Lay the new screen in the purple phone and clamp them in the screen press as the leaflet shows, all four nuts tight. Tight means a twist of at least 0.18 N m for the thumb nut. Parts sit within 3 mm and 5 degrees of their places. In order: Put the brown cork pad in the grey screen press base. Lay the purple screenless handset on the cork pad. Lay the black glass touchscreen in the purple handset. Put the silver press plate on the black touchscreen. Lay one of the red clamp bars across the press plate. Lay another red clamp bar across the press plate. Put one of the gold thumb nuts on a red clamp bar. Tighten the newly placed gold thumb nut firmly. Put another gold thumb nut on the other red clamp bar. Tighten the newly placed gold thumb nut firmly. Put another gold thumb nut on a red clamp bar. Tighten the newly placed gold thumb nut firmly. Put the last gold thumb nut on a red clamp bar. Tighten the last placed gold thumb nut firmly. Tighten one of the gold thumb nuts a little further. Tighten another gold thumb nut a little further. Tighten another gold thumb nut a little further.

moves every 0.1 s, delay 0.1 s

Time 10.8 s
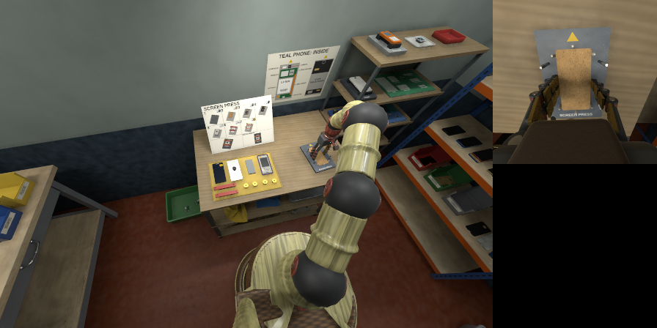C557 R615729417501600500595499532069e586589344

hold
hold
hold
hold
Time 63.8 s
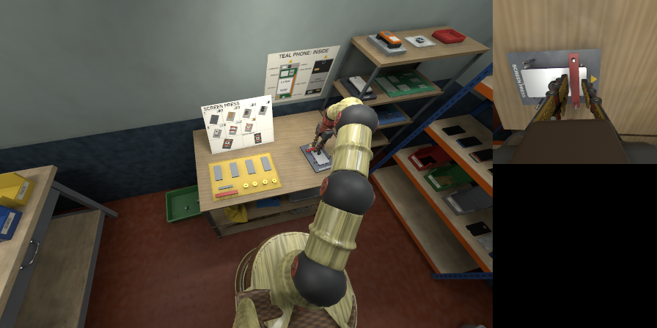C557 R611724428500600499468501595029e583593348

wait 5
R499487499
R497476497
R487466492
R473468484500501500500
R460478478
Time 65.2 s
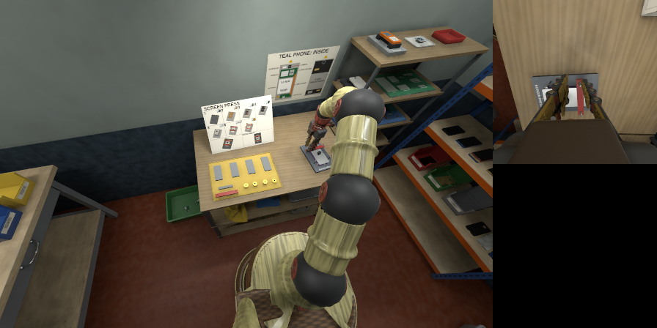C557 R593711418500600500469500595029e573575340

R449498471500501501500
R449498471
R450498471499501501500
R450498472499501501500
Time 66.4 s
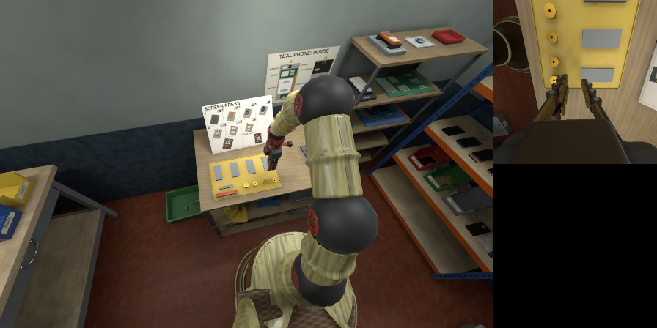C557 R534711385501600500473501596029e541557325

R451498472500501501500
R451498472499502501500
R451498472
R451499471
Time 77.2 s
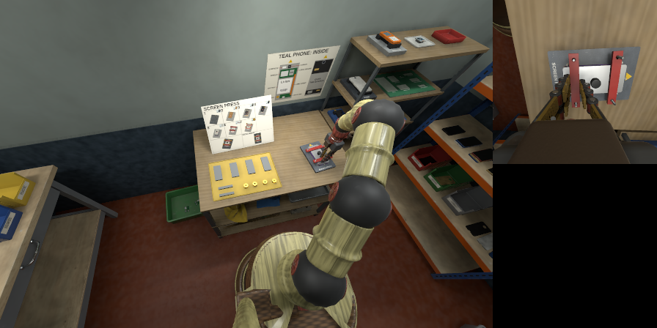C557 R618722407500600499468501595019e587581337

hold
hold
R499499499500500500510
Re502499507
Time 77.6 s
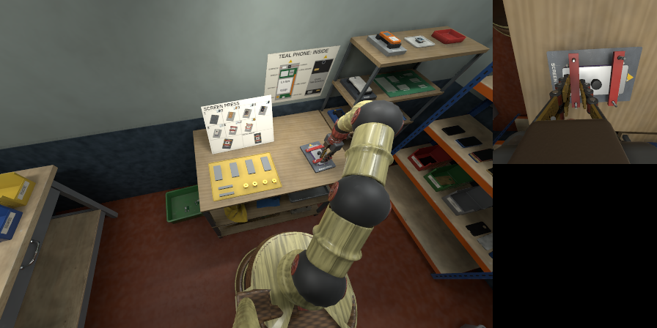C557 R618724407499600499468501595019e588582338

hold
hold
hold
hold
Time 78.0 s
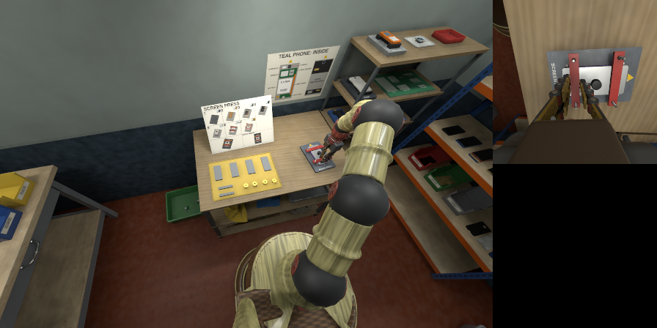C557 R618724407499600499468501595024e588581339

hold
hold
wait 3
R499486499500500499505
R497475497
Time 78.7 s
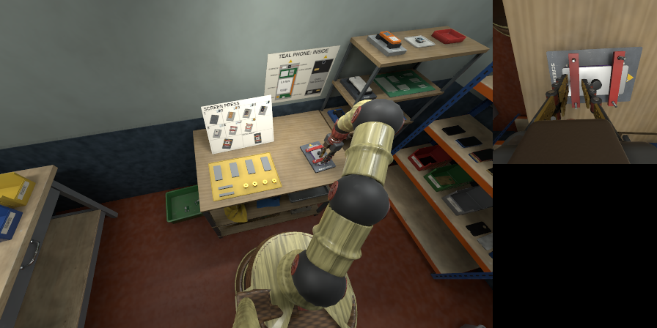C557 R618724407499600499468501595029e588581338

R484466492501499500500
R467470484500498500500
R453480479500497500500
R446491476499497500500
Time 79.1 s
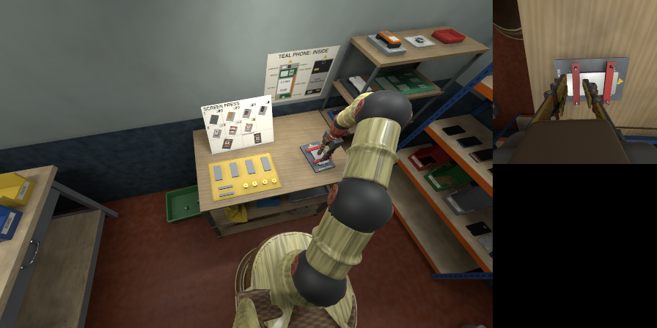C557 R610712403500600500467500594034e583572334

R444498474499497501500
R445499475500497501500
R446499474500497501500
R445498474500497501500
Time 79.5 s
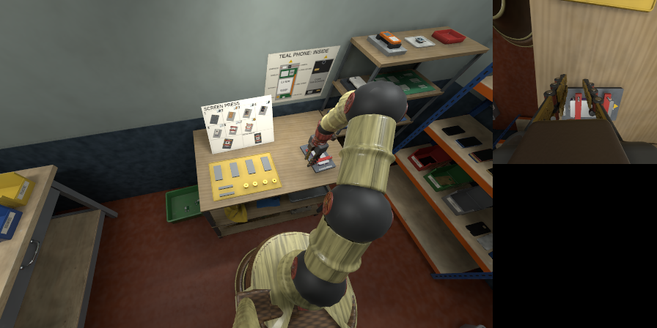C557 R589712394500600500463500593034e572563329

R445498474499497501500
R444498474499496500500
R444499474499496500500
R445499475500497501500
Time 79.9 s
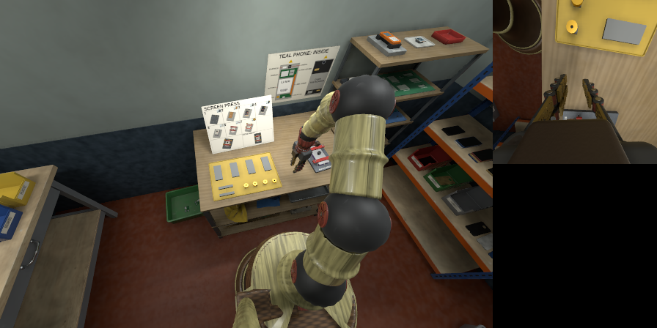C557 R567712383501600499458501591034e561557325

R447503475500497501500
R450508476
R463515482500497501500
R479519489
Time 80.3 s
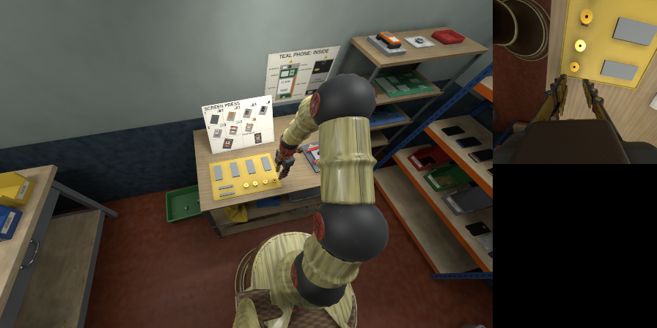C557 R547714374501600500455501589034e549554322

R493514496
R499505499
R501499500500499501500
hold
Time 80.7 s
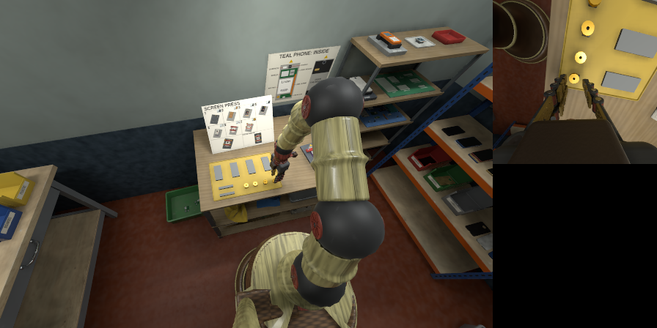C557 R543719372500600499454501589034e546557324

hold
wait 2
R501498499
R502498499
hold
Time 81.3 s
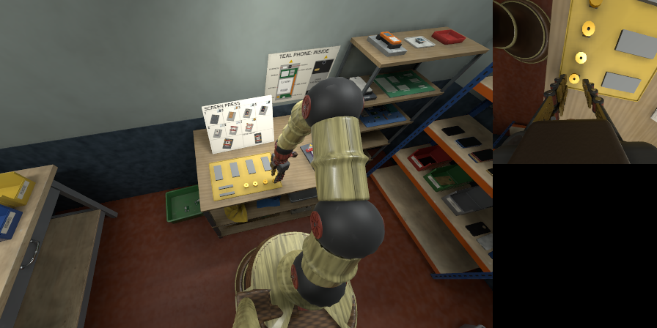C557 R543719372500600499453501588034e546558324

hold
hold
R500505499
R500512499
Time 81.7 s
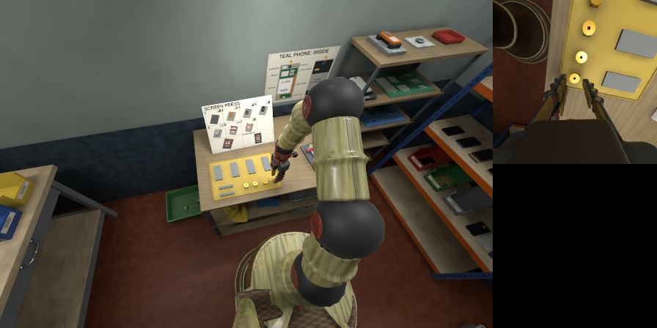C557 R544719373500600499453501588034e546557324

R500516498
R500514498
R500510498
R501507499
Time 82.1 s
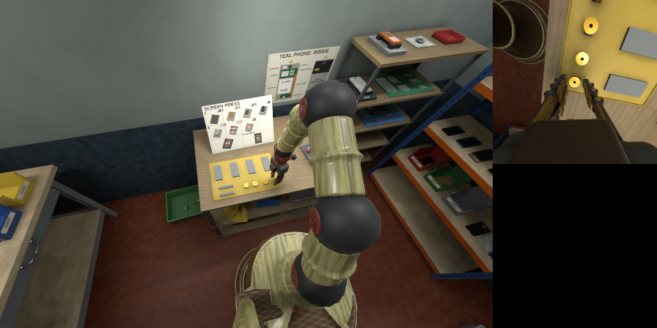C557 R543725372500600499453501588034e546561327

R501504499
hold
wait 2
R500498500500500500483
hold
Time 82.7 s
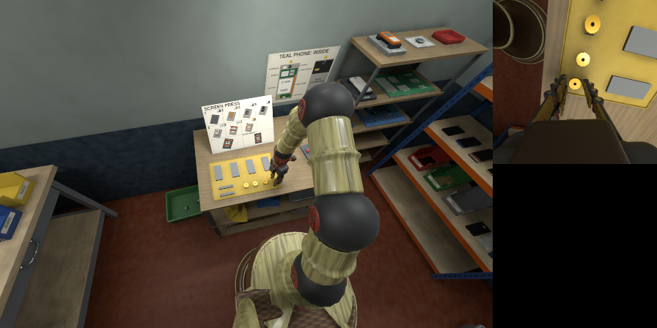C557 R543727372500600499453501588034e546563329

hold
hold
hold
hold
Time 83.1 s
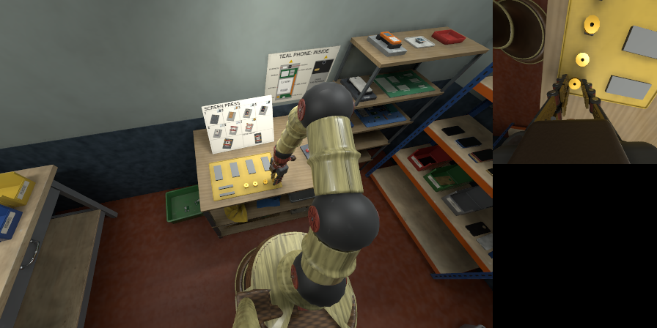C557 R543727372500600499453501588025e546563329

hold
R501499499500500500492
hold
hold
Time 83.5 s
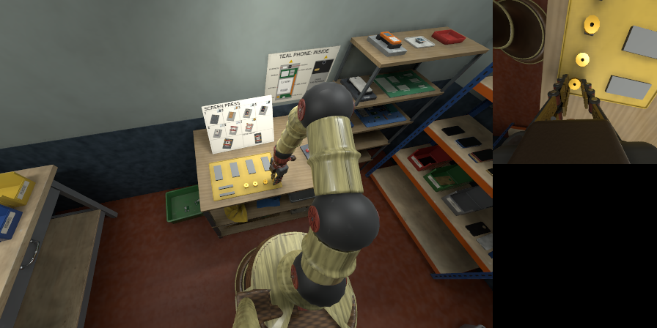C557 R543727372500600499453501588024e546563329

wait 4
R501488499
R502476500
R510464506500498500500
R519462512500497500500
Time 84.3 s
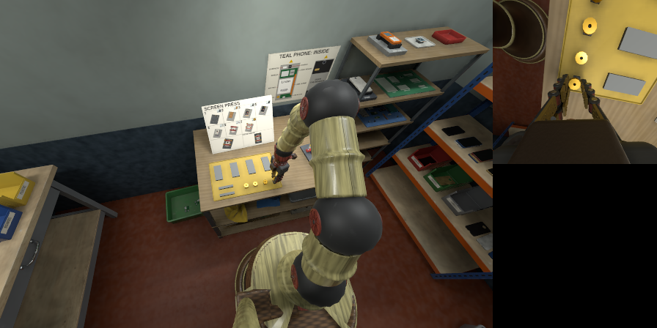C557 R544722372500600499453501588024e546560326

R532471523500495500500
R541485530500494500500
R547497533499493500500
R548499534500493500500
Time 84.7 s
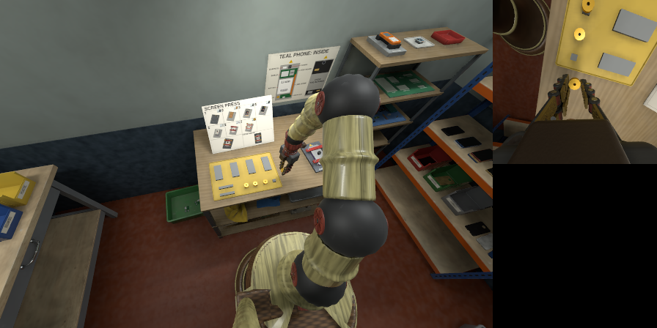C557 R556712383499600499447501585024e553556324

R547498533500493499500
R546497532501493499500
R545497532501493499500
R546498533501492499500
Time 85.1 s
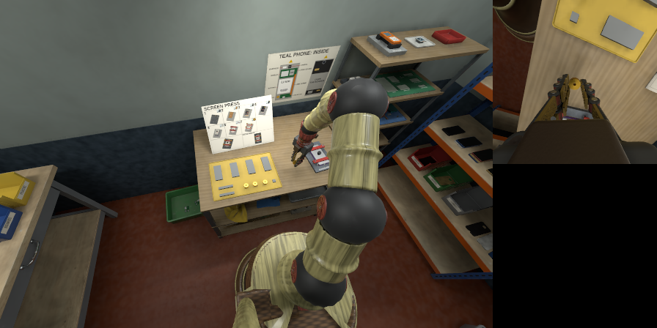C557 R575712396499600498439501579024e562562330

R546499533501492499500
R546499533501493499500
R545499533501493499500
R545498533501492499500
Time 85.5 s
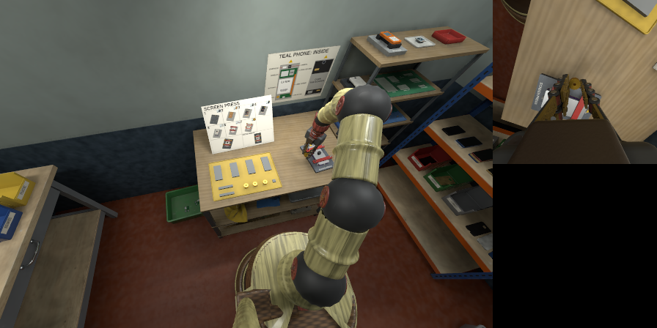C557 R593713409499600498431501572024e572570336

R544498532501493499500
R544498532501493499500
R544499532501493499500
R542500531501494500500
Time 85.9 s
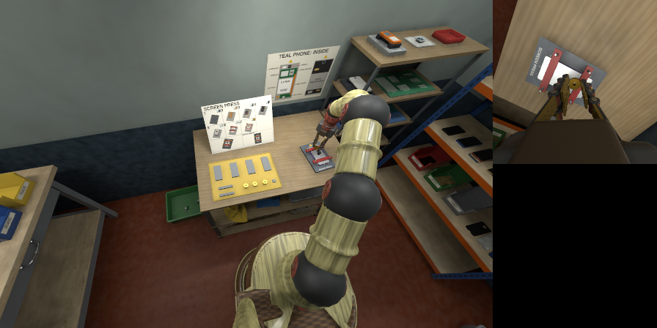C557 R611712423500600498424501565024e581581342

R533503524501495500500
R523505516501495499500
R511504507
hold
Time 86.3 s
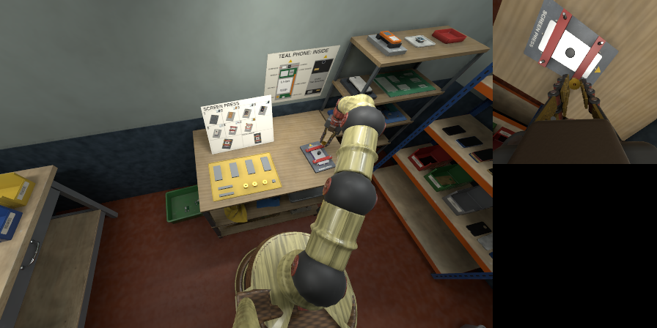C557 R623715432499600498419501559024e588594346

hold
R498497499
hold
R499501499
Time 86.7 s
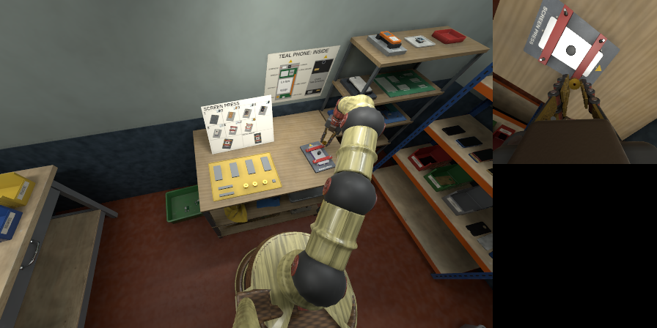C557 R623715433500600499419501559024e588595347

R499503498
R498505498
R498506498
R498508499
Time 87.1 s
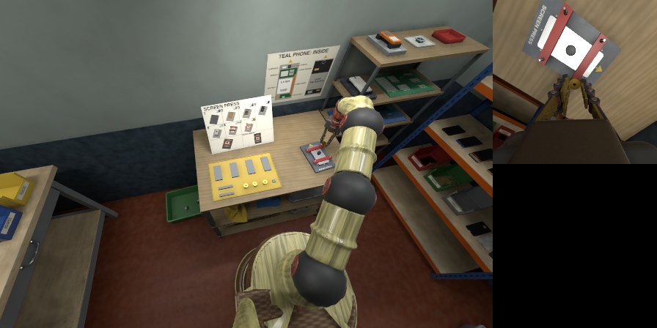C557 R623716433500600499419501559024e588596348

R498511498
R498513498
R498512498
hold
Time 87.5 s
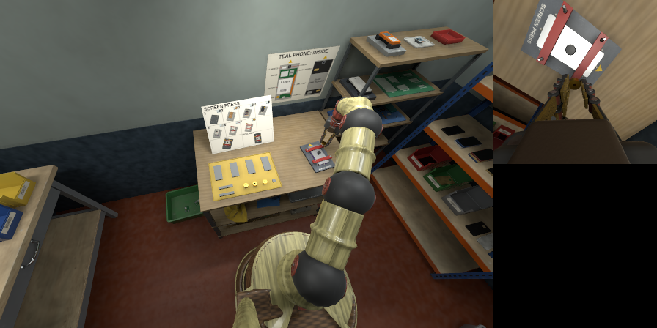C557 R624717434500600499419501559024e589597349

hold
hold
R500495499504500498500
R500490499507500496500
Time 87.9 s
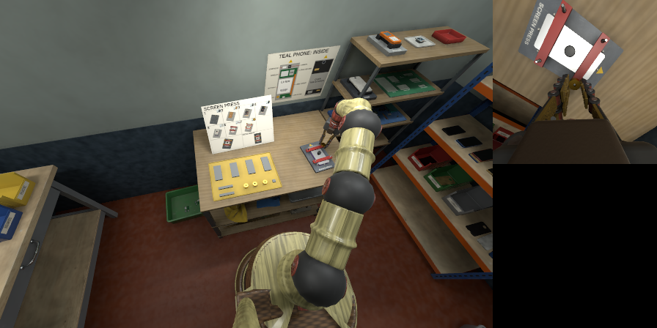C557 R623720433500600499419501559024e589598349

R500485500510500494500
R500483501509500494500
R501486501506500496500
hold
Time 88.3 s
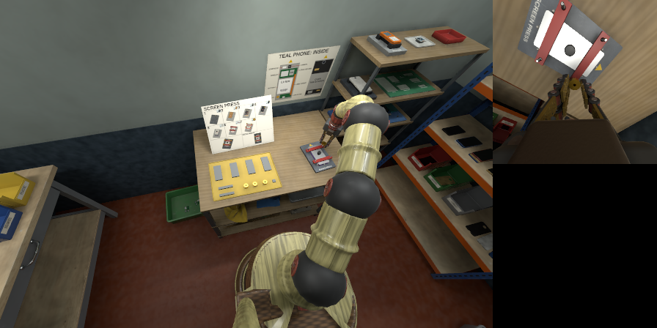C557 R623716433507599511419499559024e587589345

hold
hold
hold
hold
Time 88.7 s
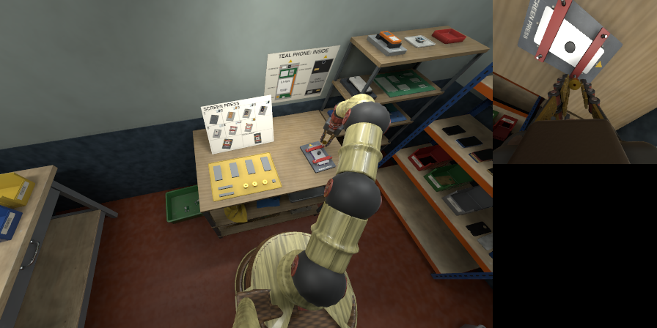C557 R623716433507599511419499559024e586588343

hold
R498497498
R497497498
hold
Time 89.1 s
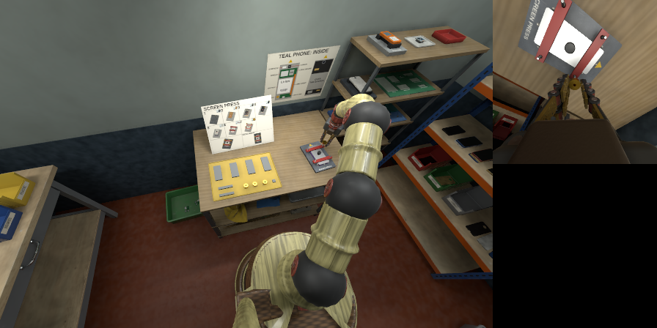C557 R623715433507599511419499559024e586587343

hold
hold
R499500497
R498502496
R498504496
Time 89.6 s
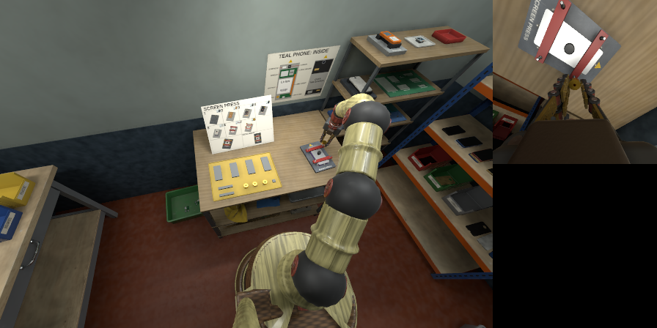C557 R623715432507599511419499559024e586587343

R498504498
R499505498
R499505499
R499505499
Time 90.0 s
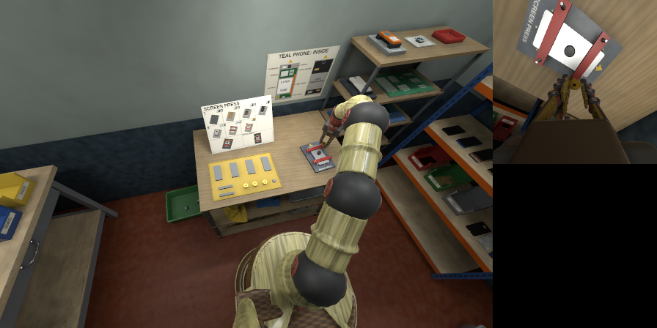C557 R622718432507599511419499559024e586588344

R499504499
hold
Re500503505
R498498498
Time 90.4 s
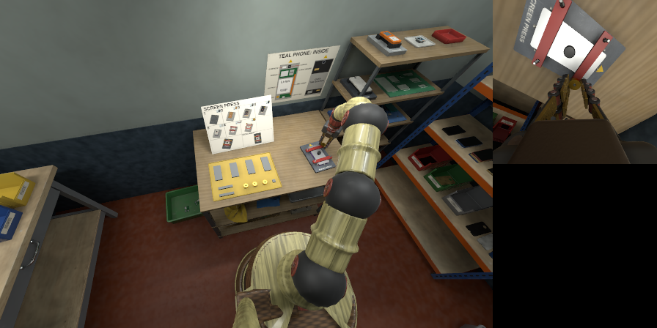C557 R622720432507599511419499559024e586590344

hold
hold
R498498498500500500510
hold
hold
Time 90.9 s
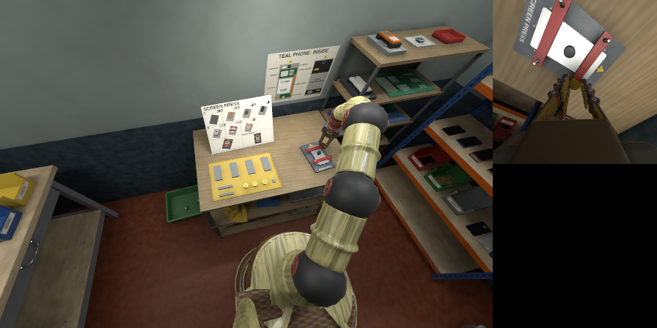C557 R622720432508599511419500559024e586589344

hold
hold
hold
R500498499499500501500
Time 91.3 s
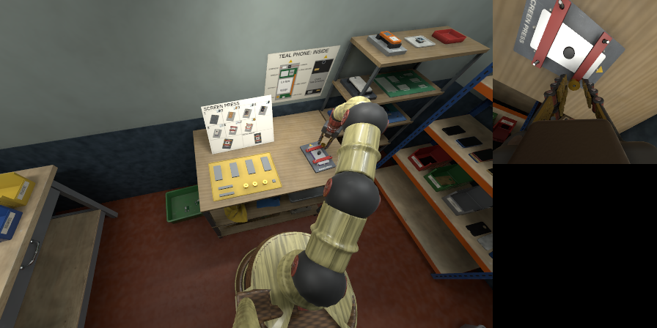C557 R622720432507599511419500559034e586589345

R500498500495500503500
R500497501492500505500
R500497502491500506500
R500498500493500505500
